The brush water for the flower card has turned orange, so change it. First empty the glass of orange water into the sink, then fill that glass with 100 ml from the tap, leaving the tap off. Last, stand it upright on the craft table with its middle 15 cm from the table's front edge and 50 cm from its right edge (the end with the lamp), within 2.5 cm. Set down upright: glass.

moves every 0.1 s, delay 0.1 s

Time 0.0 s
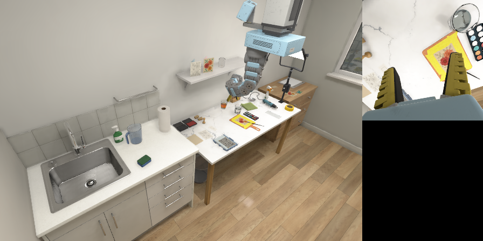C535 R639778745494599508592503538092e615706690

hold
R500503500
R500509500e500509500
R500517499e500518500
R500523499e500522500
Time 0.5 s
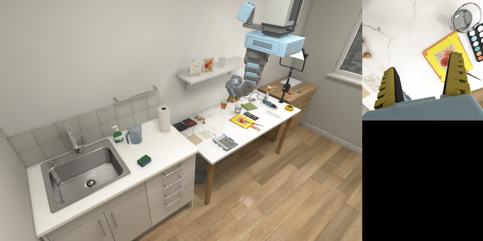C535 R639782745494599508592503538092e615710690

R500525500e501523500
R500523500e501522500
R500520500e500520500
R500517501e499519500
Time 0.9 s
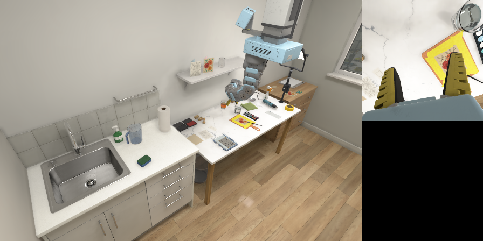C535 R639793745494599508592503538092e616720690

R500511500e498515500
hold
R500500500
hold
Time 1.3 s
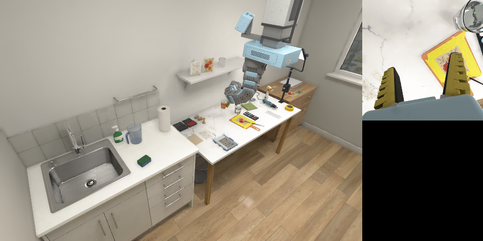C535 R639795745494599508592503538092e615724690

hold
hold
B500497500
B500488500
B500474500
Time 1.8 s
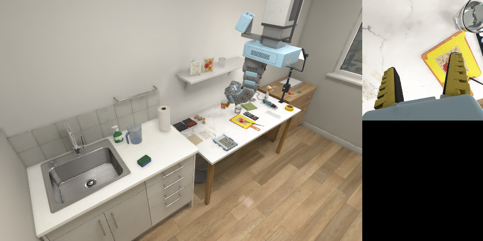C535 R640796745494599508592503538092e617724691

B500461500
B499450501
B499444501
B500441500
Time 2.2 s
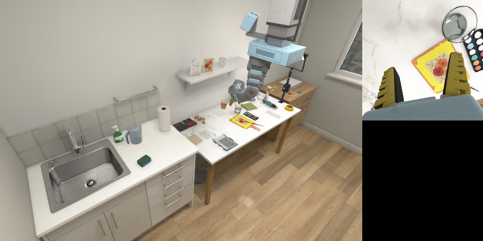C535 R654796756494599508592503539092e633724703

B500443500
B499447501
B499456501
B500468500
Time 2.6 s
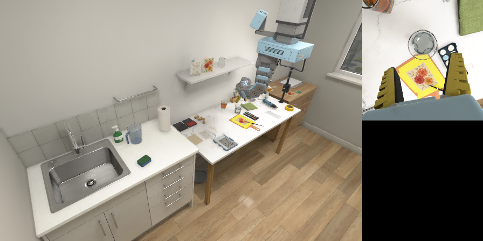C535 R675795771494599508592503539092e652724717

B500482500
hold
hold
hold
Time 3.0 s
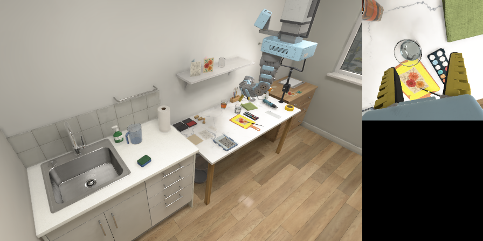C535 R680795775494599508592503539092e656724720

hold
hold
R493501504503501499500
R484503508506502497500e485505490
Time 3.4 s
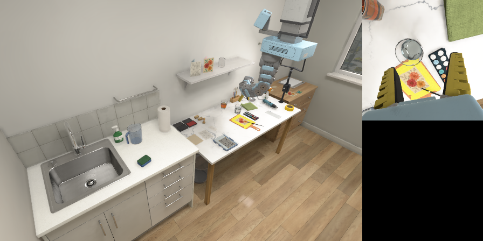C535 R679795775494599509592502538092e655724719

R473504512510503496500e477509482
R466504516513504495500
R458504516515504495500
R454502517517503497500e468508471
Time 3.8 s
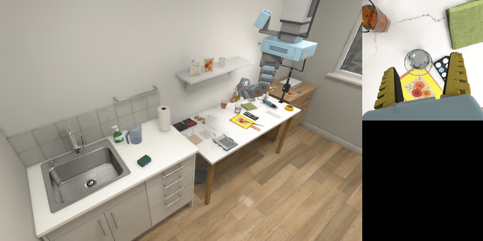C535 R667797781501597524594491533092e643727711

R451501514518502499500e471511468
R450500511519502501500
R448499508519500503500
R449501506518498505500
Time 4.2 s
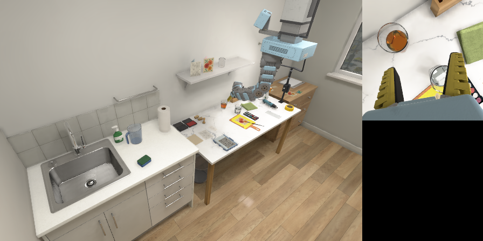C535 R645798787502588548595483527092e632730699

R453508501515497508500
R459514498513495510500
R476521499511494510500
R494529498508493510500e519528492
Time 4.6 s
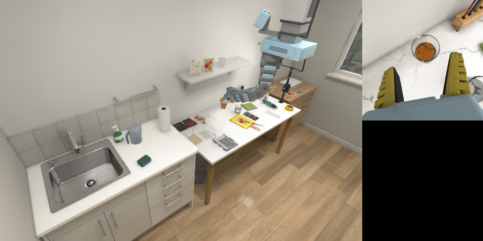C535 R626802787490576565595488529092e630737691

R514528501505492510500e531530501
R527522506503492508500e541530506
R527513508502494506500
R519508505501496504500
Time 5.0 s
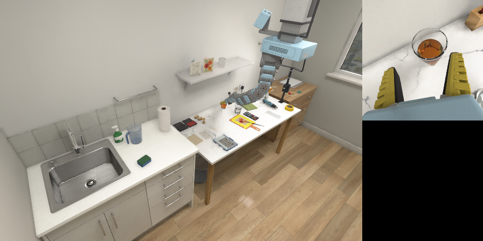C535 R633813789474569568592498538092e644748692

R509504502501498502500
R504501501
hold
hold
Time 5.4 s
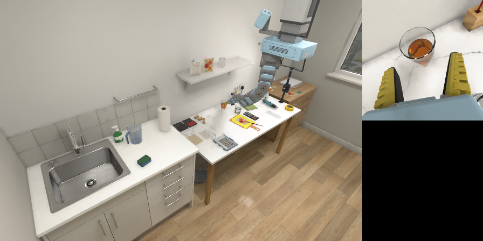C535 R637814789470568568591500540092e648750693

R497506506
R493512512
R492515516
R492517516
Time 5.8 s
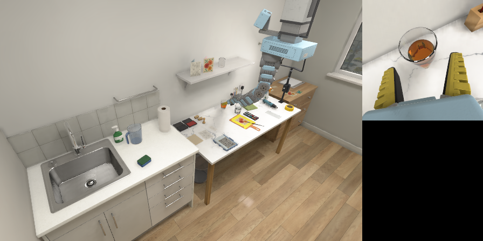C535 R635818793470567568592500540092e651751698

R492517518
R491517517
R492515514
R495512511e515497525
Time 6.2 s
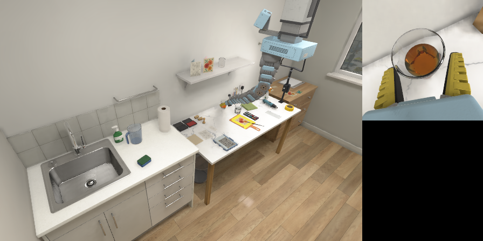C535 R631825801471567568592499540092e658750711

R498506506e508499514
R499501503e502500506
hold
hold
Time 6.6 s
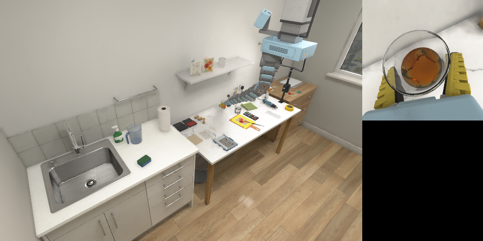C535 R630828803470568568592500540092e660750715

R500500499500499500460
R501500499500499500460
R501500500500500500460
R500500501500500500490
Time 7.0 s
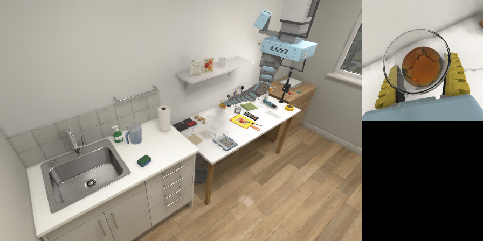C535 R630828803470568567591500541073e660750715

R500500501500500500490
R500500500500500500490
R500500499500500500490
R500500500
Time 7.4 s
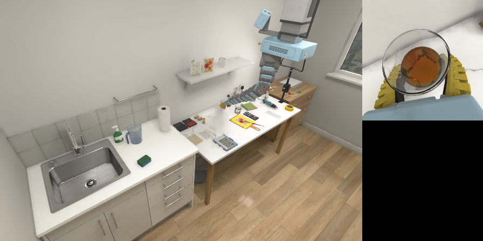C535 R630828803470567567591500541070e660750715

hold
hold
R500498500
R499489499
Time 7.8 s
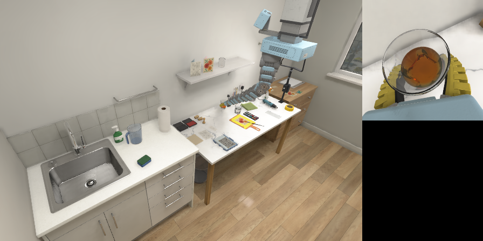C535 R630828803470567567591500541070e660750715

R498479498500499500500
R496475493500498500500
R495474490500496500500
R493473487500495500500
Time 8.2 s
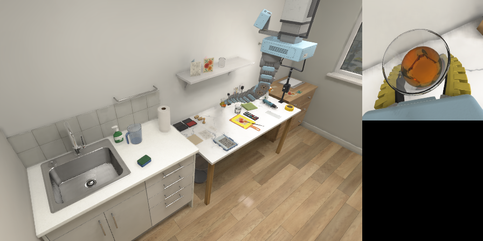C535 R629819801468568566590500544070e652750706

R492474483501494500500
R488474476501491500500
R485474469500488500500
R482478462501486501500
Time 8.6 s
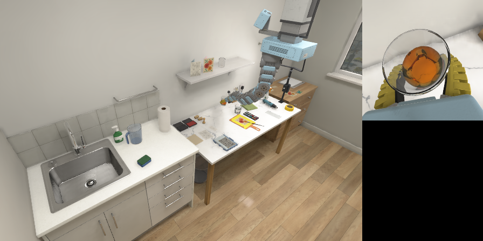C535 R625808791461568562584500554070e645747695

R479483455501484501500
R478485452500482500500
R477485453500482500500
R478486452501482501500
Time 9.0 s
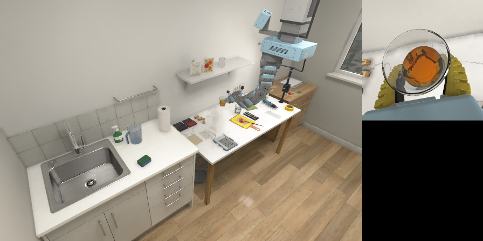C535 R617800770447568551569500572070e641745680

R477487450500481501500e501498473
R477486451500481501500e502498475
R477485453500481501500e501496477
R477485451500481501500e501496478
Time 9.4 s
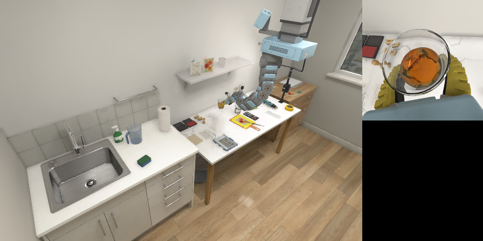C535 R608795749436568535548500588070e641744668

R477486450500481501500
R478487450500481501500
R477485451500481501500
R477485451500481501500
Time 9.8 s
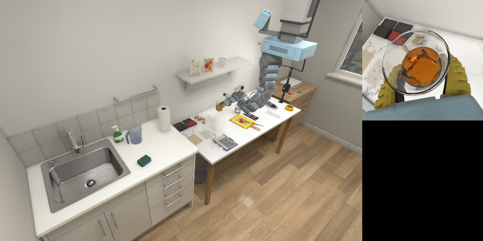C535 R599789726429568516522500598070e642741658

R477486450500481501500
R478485449500482501500
R478485449499482501500e506497483
R478486449499481501500
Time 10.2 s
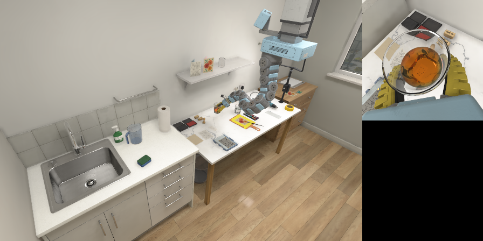C535 R590783704427568497495500600070e644739649

R479486450500481501500
R478485449500481501500
R478485449499481501500
R479486451499482501500
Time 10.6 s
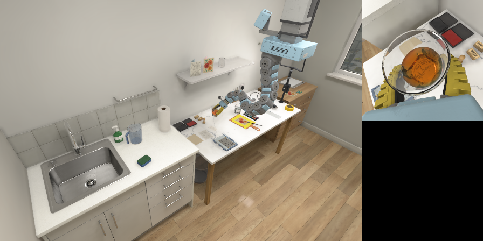C535 R581777682431569477468500595070e645738643

R481487454499484501500
R485489465500487501500
R489491477500491501500
R494494489
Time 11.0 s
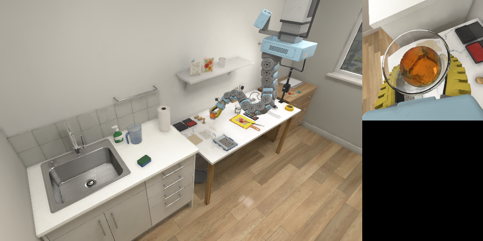C535 R575772665438569463449500586070e644737641

R498498496
hold
hold
hold
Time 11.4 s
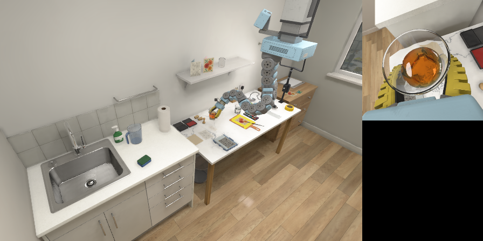C535 R574772663438568461447500585070e644737641

hold
R499498500e502502503
hold
hold
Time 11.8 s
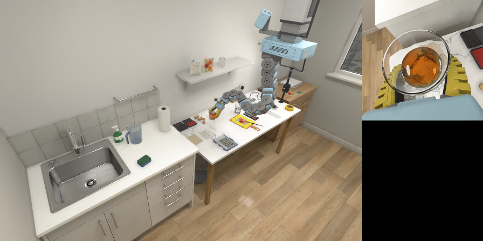C535 R574772663438568461447500585070e644737641

hold
B500502500
B500504500
R499499500 B500508500
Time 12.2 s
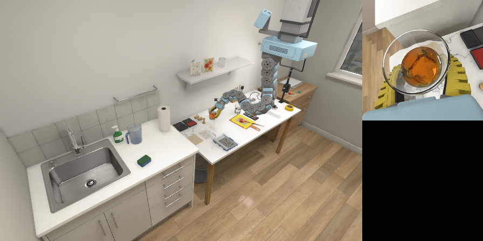C535 R573772662438568461447500585070e644737641

B500513500
B500517500
B501521500
B501526500
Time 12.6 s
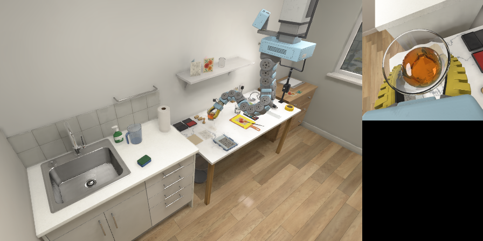C535 R568772659438568461447500585070e638737637

R499499500 B500530499
B500533499
B500537500
B500541500
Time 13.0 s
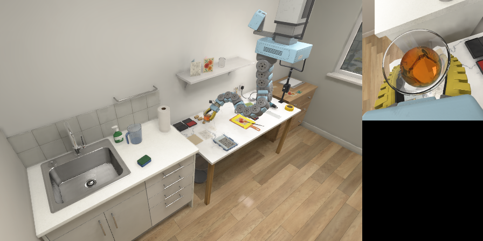C535 R557772651438568461447500585070e626737628

B501544499
B501548499
B500551500
B500554500
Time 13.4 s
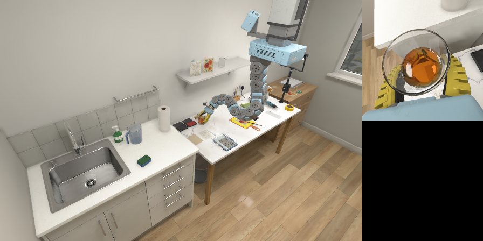C535 R541772639438568461447500585070e609737616

B501557499
B501560499
B500562499
B500564500
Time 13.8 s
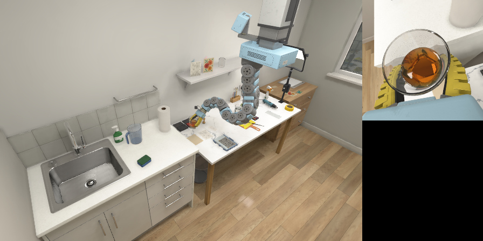C535 R520772624438568461447500585070e588737600

B500566500
B500568499
B501570499
B501571499
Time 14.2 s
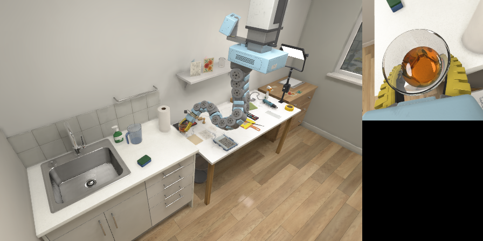C535 R496772606438568462448500585070e563737582

B500572499
B500572499
B500573499
B500574499
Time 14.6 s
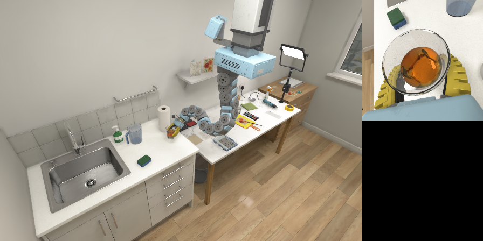C535 R470772588437568462448500585070e537737563

B500574500
B500573500
B500573499
B500573499
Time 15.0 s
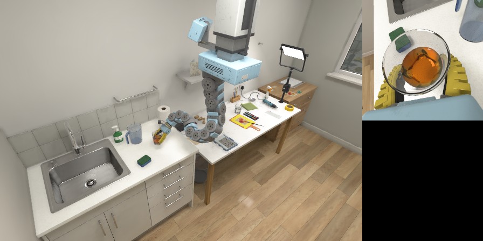C535 R443772569437568462448500585070e511737544

B500572499
B500570499
B500568499
B500566500
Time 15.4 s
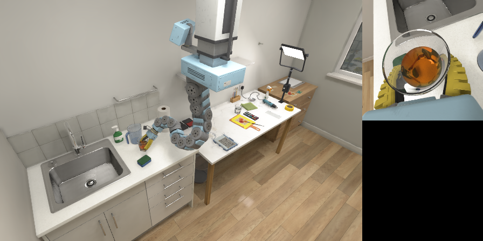C535 R418772550437568462448500586070e485737525

B500565500
B499563499
B499561499
B500558499
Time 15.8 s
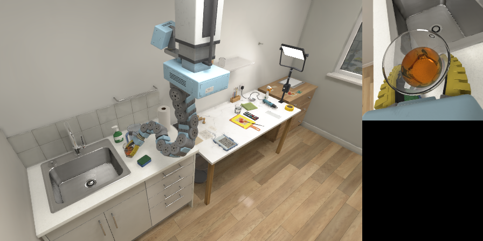C535 R395772533437568462448500586070e463737508

B500555499
B500553500
B500549500
B499545499
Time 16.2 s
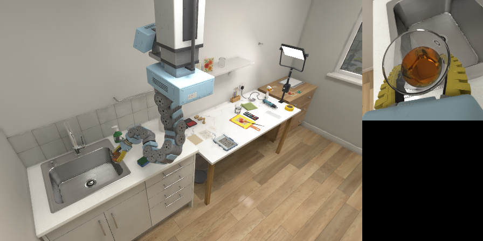C535 R375772519437568462448500586070e443737495

B499542499
B500539500
B500535500
B500531500
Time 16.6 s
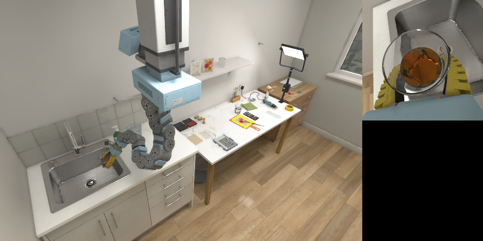C535 R360772508437568462449500586070e429737484

B500527500
B500523500
B500519499
B500514499
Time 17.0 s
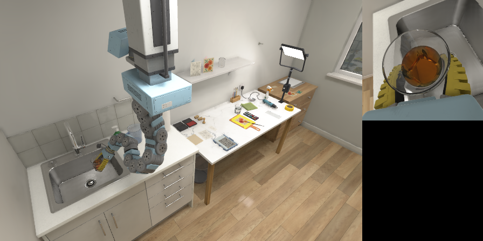C535 R351772502437568462449500586070e421737478

B500510500
B500506500
hold
hold
